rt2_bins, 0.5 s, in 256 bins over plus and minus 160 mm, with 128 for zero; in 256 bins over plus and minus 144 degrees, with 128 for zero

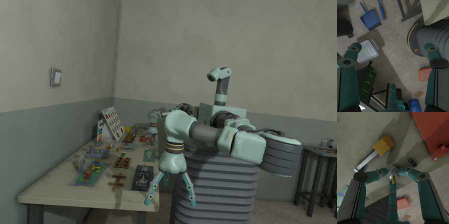R 370 -606 22, 0 0 -100, -93 -37 0, 28, tips 0 -22 146, 19 11 147, -19 11 146. L 301 421 151, 0 0 -100, 7 -100 0, 142, tips 0 82 147, 71 -41 147, -71 -41 147. Base. Camera 380 1004 488, -8 -99 -11, -99 7 11

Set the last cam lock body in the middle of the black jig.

0 128 128 128 128 128 128 232 128 134 128 123 125 128 133 125 128 128 128 128 128 128 128 0 128 128 128 128 128 128 128 128 128 128 128 128
